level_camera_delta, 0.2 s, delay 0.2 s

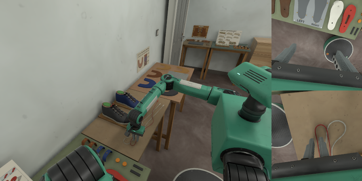R -14 787 609, 0 100 -1, -93 0 38, 14. L -103 450 118, 0 100 0, 41 0 91, 110. Base. Camera 817, -1 54 84, 100 2 0

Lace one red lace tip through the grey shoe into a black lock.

R501504500 L500500500500500500500 B500500500
